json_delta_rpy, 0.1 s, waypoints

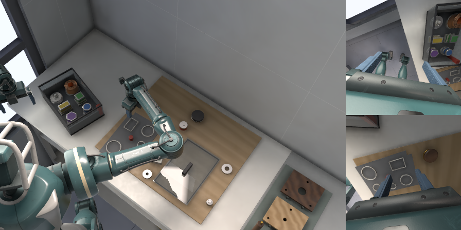R 340 -490 925, 5 3 -100, 54 -84 0, 62. L 463 -41 1028, 0 0 -100, 0 -100 0, 110. Base. Camera -528 -288 2386, 46 -21 -86, -36 -93 3

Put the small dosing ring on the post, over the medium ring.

{"right": {"position": {"x": -76.4, "y": -63.1, "z": -2.7}, "rotation": {"roll": -1.7, "pitch": 2.9, "yaw": -0.1}}, "left": {"position": {"x": 0.2, "y": -0.2, "z": -0.3}}, "base": {"forward": 0.0, "left": -0.2, "turn_left": 0.0}}
